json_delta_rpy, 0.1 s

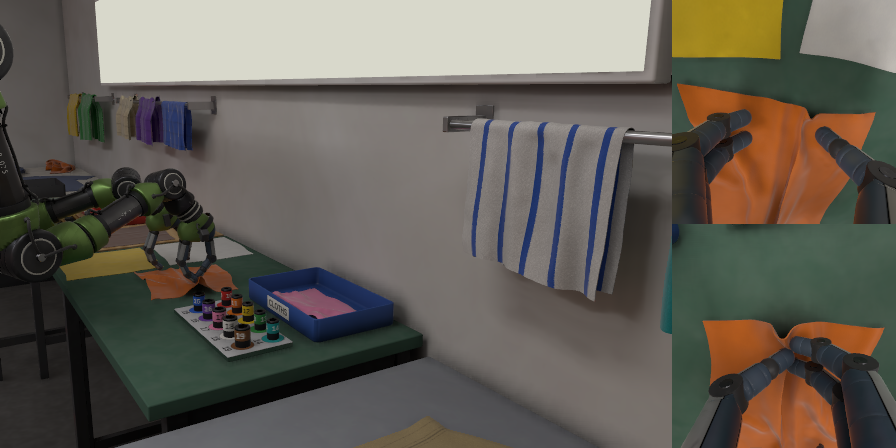R 528 -81 44, 0 0 -100, -100 2 0, 0, tips 0 1 143, 12 14 145, -12 9 146. L 528 114 37, 16 0 -99, 99 -2 16, 60, tips 0 39 145, 12 -39 146, -12 -38 147. Base. Camera 18 -1484 487, 53 82 -21, 84 -54 0

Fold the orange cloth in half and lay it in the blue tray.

{"left": {"position": {"x": 0.7, "y": -0.3, "z": 0.2}, "rotation": {"roll": 0.0, "pitch": 0.4, "yaw": 0.0}, "grip": 0.36, "thumb": {"thumb_x": 0.0, "thumb_y": -6.1, "thumb_z": 0.0}, "index": {"index_x": 0.0, "index_y": 5.8, "index_z": 0.0}, "middle": {"middle_x": 0.0, "middle_y": 5.8, "middle_z": 0.0}}}
